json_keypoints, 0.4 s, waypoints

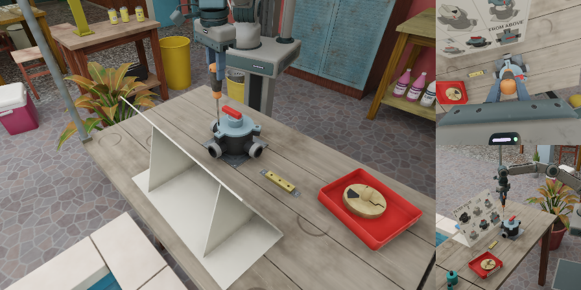R 678 251 290, -1 0 -100, -39 -92 0, 30. Camera 1201 613 581, -63 -44 -65, -55 83 -3
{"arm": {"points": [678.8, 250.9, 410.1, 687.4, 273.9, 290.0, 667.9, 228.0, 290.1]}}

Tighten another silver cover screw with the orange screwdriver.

{"arm": {"points": [679.6, 251.9, 410.2, 667.6, 268.2, 290.2, 690.2, 235.1, 290.2]}}
